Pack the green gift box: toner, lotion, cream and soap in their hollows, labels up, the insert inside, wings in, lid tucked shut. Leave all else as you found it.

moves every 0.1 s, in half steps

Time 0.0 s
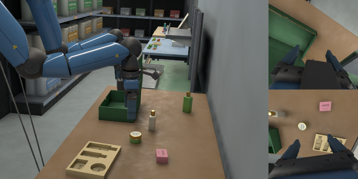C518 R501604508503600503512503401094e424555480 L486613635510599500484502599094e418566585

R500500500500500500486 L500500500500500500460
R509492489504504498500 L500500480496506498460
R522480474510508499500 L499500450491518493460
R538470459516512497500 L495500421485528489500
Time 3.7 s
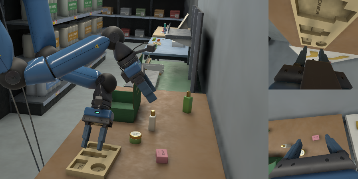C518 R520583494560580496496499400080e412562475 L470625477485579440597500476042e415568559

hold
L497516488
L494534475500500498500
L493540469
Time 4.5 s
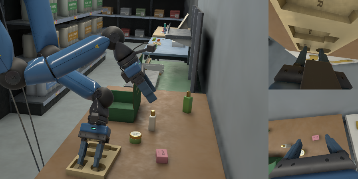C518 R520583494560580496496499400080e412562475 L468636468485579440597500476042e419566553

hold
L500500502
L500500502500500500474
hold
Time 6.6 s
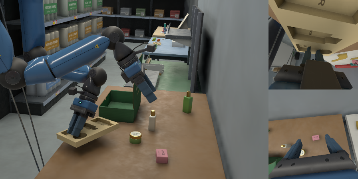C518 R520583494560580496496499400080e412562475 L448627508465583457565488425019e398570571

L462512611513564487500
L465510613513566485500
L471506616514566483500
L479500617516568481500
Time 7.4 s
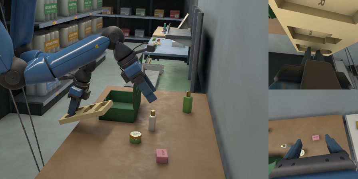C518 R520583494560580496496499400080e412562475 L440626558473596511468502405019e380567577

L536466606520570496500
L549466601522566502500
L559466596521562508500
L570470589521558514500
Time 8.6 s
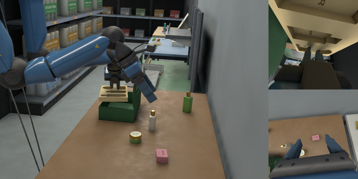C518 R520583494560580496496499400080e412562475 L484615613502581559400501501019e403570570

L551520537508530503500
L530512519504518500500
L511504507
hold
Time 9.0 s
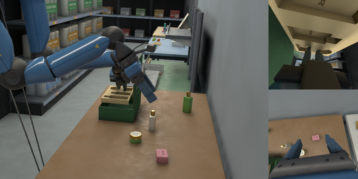C518 R520583494560580496496499400080e412562475 L491618619509579561401500515019e406569571

hold
L500500498
hold
hold
hold
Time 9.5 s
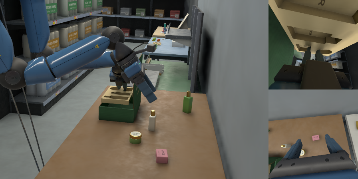C518 R520583494560580496496499400080e412562475 L491618618509579561401500515019e406569571

L512514499
L522530498502500502500
L520544498
L510552499
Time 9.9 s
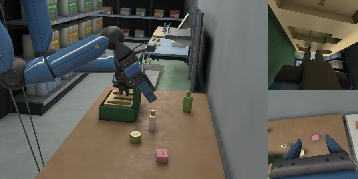C518 R520583494560580496496499400080e412562475 L494626618508578562401499515019e410569572

L502552500
L500546500
L498538500
L498526498
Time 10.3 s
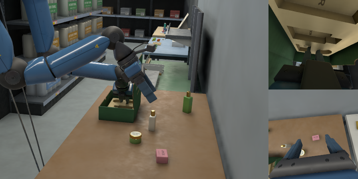C518 R520583494560580496496499400080e412562475 L494635618508578561401499515019e413569572

L500514498
hold
L500500500
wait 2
L498500500498500500515
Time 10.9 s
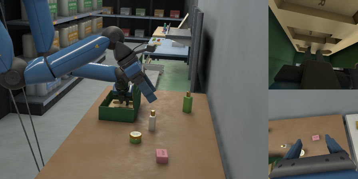C518 R520583494560580496496499400080e412562475 L495636618509578561401499515019e413569572

hold
L500500500500500500500
hold
hold
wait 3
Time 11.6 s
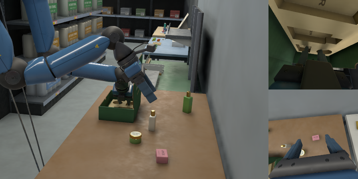C518 R520583494560580496496499400080e412562475 L495636618509579561401499515034e413569572

R484518495501498492500 L497482488
R469540489503496484500 L493466471500500500497
R455556482504496480500 L482460456492500499500
R452564479504494476500 L471460445484500501500
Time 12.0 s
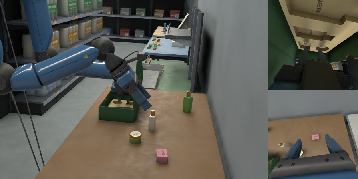C518 R514591492567574499498501400080e400567471 L493631612509580559401500515034e409569571

R456572480506494474500 L464460434476500502500
R467578485506496474500 L461464424468498503500
R494582495501498484500 L461468418459496506500
R524580504 L466470414453496508500
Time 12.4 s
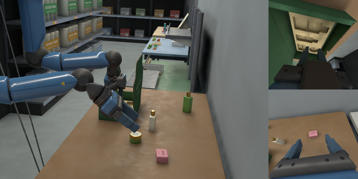C518 R508608489578562503501504400080e385569466 L484622596507592539401501514031e401570570

R547572512496502504500 L470470417449496507500
R557564515495504510500 L471472423449498507500
R551548515495504510500 L476476437457498506500
R537534509497502508500 L480480454469498505500
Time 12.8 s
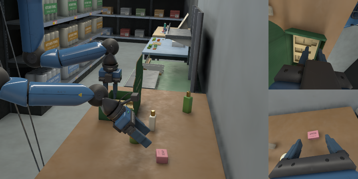C518 R519622491576566500499500400080e399567471 L478616580502600505401501512031e398570570

R520518504 L488488475484500504500
R506504501
hold
L500500500
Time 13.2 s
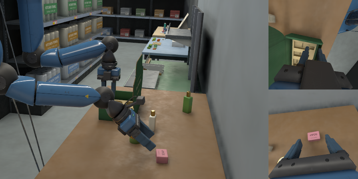C518 R522624492574567499499500400080e403566472 L476614576500600498401500512031e398570570

hold
hold
hold
R514514499
R530530501498502500500
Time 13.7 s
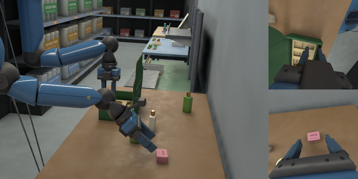C518 R524627492574567499499500400080e405565472 L476614576500600498401500512031e398570570

R538534502
R538532502
R534528499
R528524499
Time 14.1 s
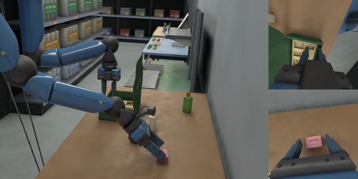C518 R532634492574567498498499400080e417560475 L477615576500600498401500512031e398570570

R516514499
R504504500
hold
R498500500500500500471
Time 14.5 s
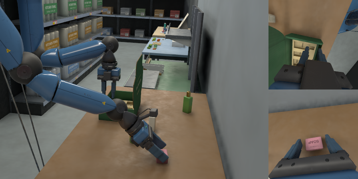C518 R533635492574567498498499400080e421558476 L476614576500600498401500512031e398570570

hold
hold
hold
hold
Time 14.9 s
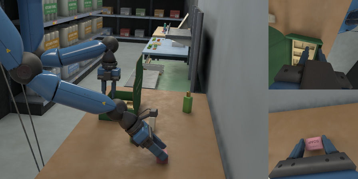C518 R533635492574567498498499400056e421558476 L477614576500600498401500512031e398570570

hold
hold
R500498500
R500498500500500500495
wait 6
R496478500
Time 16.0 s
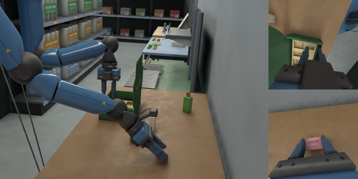C518 R533634492574567498498499400055e421558476 L477614576500600498401500512031e398570570

R488456499
R466450495504504496500
R445454489507506493500
R425462485507506493500
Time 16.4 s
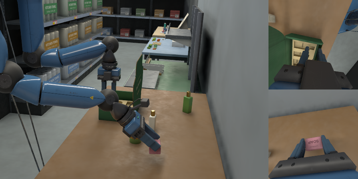C518 R524624490576565498496503400055e407564472 L477615576500600498401500512031e398570570

R411468486507508493500
R403472485507508495500
R403472487506510497500
R403472489506514501500
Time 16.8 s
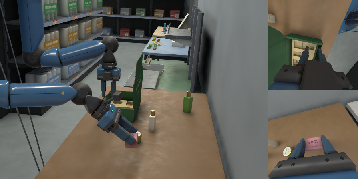C518 R503618488578563496489508401055e384569467 L476614576500600498401500512031e398570570

R402472493505516507500
R402470499505522513500
R401468503503528516500
R405470505502530518500
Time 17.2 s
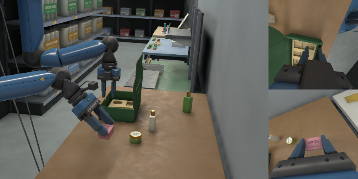C518 R481611488570570485471509405055e370569461 L476614576500600498401500512031e398570570

R411474504502528518500
R427478503503522514500
R445482505501518510500
R470490503499510506500
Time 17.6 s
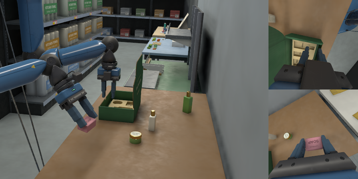C518 R466606489560577477456507411055e366569457 L476614576500600498401500512031e398570570

R490498501
hold
hold
B500501500
B501508503
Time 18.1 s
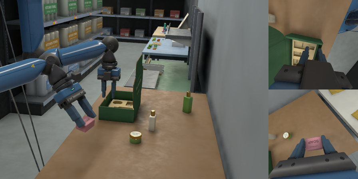C518 R466606489559577476455507411055e366569456 L477614576500600498401500512031e398570570

B504521508
B506535514
B507545517
L505506513498500500500 B507549518
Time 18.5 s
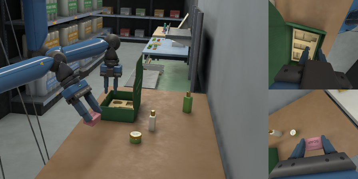C518 R471606504560577479459507409055e373568469 L479614592500600498400500508031e401570584

B507546517
B506536514
R495498489502500500500 B503522509
B501507505
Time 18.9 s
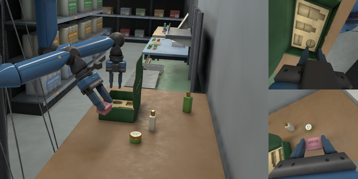C518 R479606527561577480462506407055e382569485 L482615615500600497400500504031e404570601

B501499507
B503500516
B506506529
B509510540
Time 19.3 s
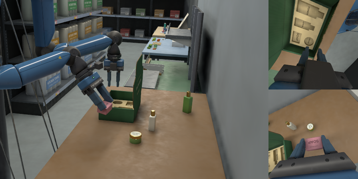C518 R480606529562577485467508406055e386568486 L479614617501600499400501499031e403570603

B511513550
B513514558
B514515564
B515515570
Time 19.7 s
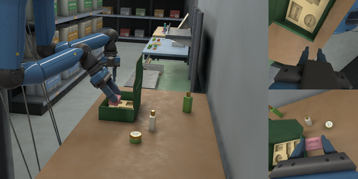C518 R489606555564577495484507402055e403569494 L472615641501600498402500482031e399570612

B515516574
B515516576
B515517576
B515517575
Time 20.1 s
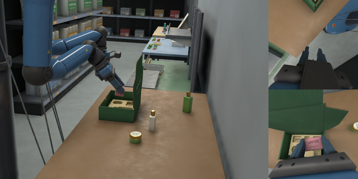C518 R492606586563577510507507400055e423569507 L456614666501600498408500460031e392570621

B515516572
B514514567
B512513559
B510511551
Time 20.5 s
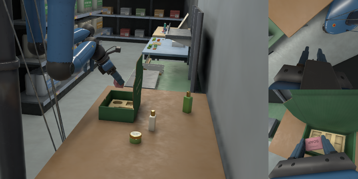C518 R489606615560577522527507404055e437569523 L437615686501600498419500442031e384570628

B509509542
B507506532
B505504521
B502502510
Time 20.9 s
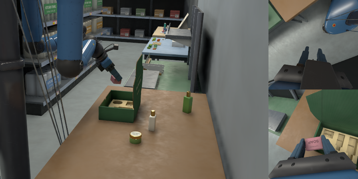C518 R485606629557577528537507407055e443569532 L426615695502600498425500434031e379570631

hold
hold
hold
hold
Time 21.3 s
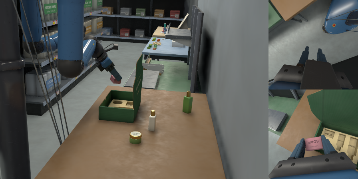C518 R484606628557577529538507408055e443569533 L426614694502600499425500433031e379570631

hold
R517512490500512500500
R535524473502524498500
R548534462504536498500
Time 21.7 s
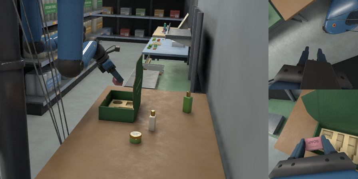C518 R488609626560577524529507405055e443569533 L426615695502600499425500433031e379570631

R556540459504544500500
R556542461502546500500
R551542465502544502500
R543538474502536502500
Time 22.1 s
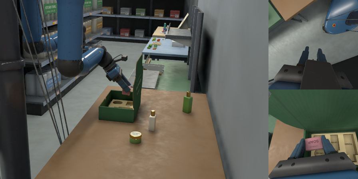C518 R500618617564577505496510401055e442569537 L426614694502600499425500433031e379570631

R532530483502524502500
R517516490502512502500
R504504496
hold
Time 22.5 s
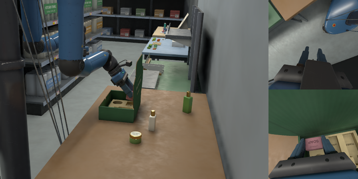C518 R505623615563578498484511402055e442569540 L426614694502600499425500433031e379570631

hold
hold
hold
hold
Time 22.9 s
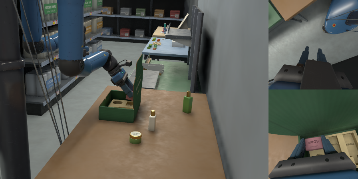C518 R505622615563578499484511402055e442569540 L426615694502600499425500433031e379570631

hold
R501506494
R501512490498502498500
R501514492
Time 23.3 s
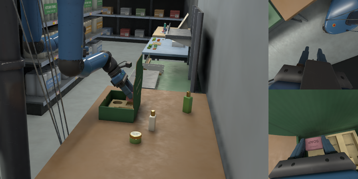C518 R505624614564577497484510402055e442569540 L426614694502600499425500433031e379570631

R498516498500500500500
R500522500
R500524500
R504514498
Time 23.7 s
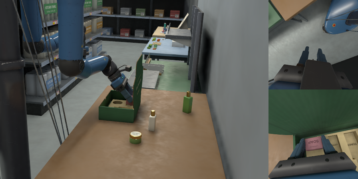C518 R505629613563577498484510402055e442569540 L426614694502600499425500433031e379570631

R506504497
R503500494498500496500
R499502494495500489500
R494508497486500483500
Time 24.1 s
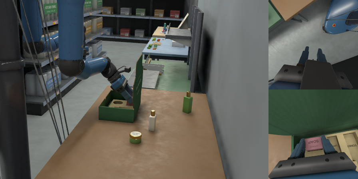C518 R505630612568574495484508402055e443569540 L426614694502600499425500433031e379570631

R494512503478500480500
R495512506483500486500
R498512504
R500508500
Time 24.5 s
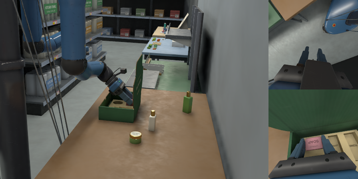C518 R505633613573567488485499401055e444570545 L426615695502600499425500433031e379570631

R500502500
hold
hold
R500500500500500500511
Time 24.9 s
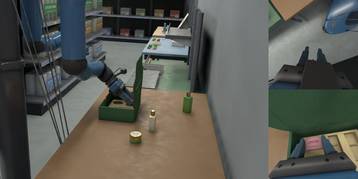C518 R505633613573567488485500401055e444570546 L426614694502600499425500433031e379570631

hold
hold
hold
hold
hold
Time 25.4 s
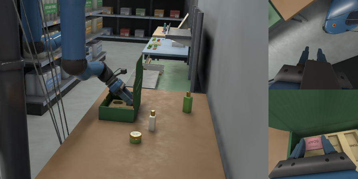C518 R505633613573567488485500401061e444570546 L426614694502600499425500433031e379570631

hold
hold
hold
hold
R494474501
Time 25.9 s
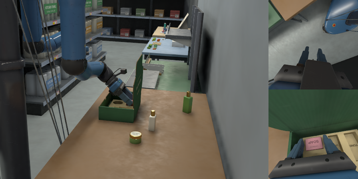C518 R504632613573567488485500401066e444570546 L426614694502600499425500433031e379570631

R488446501500500500488
R486428499504500500500
R486418495506502503500
R489408491510504505500
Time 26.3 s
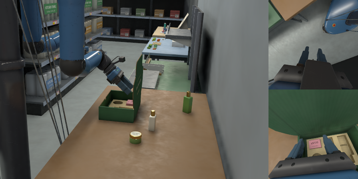C518 R501615613572569490484503401058e443569541 L426614694502600499425500433031e379570631

R491400487512506505500
R493394487512506505500
R497394486512506505500
R501394484514506505500
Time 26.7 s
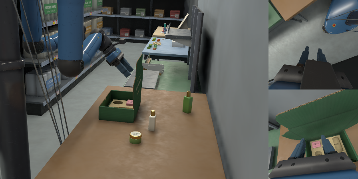C518 R500592610568573494480512403054e443569537 L426614694502600499425500433031e379570631

R508392483516504505500
R518396480517504508500
R530402475517506508500
R549418474517508508500
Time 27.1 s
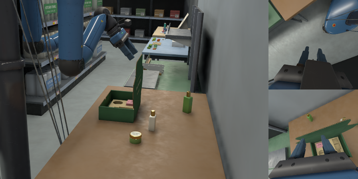C518 R505570605564577502475523406054e442569541 L426614694502600499425500433031e379570631

R566434478517508510500
R584460486513510511500
R597486493509512513500
R602510501505512514500
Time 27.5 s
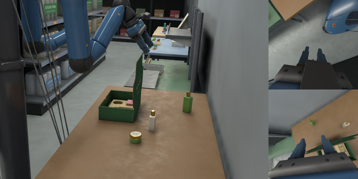C518 R524563602556582505465529411054e450569553 L426614694502600499425500433031e379570631

R602526509502514518500
R597536517500514522500
R594542521496516524500
R590546522494516526500
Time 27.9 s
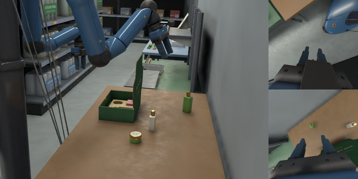C518 R546572605541591498451521415054e467565565 L426614694502600499425500433031e379570631

R586550526495516528500
R582560526495516530500
R576568521495518532500
R563578512497518530500
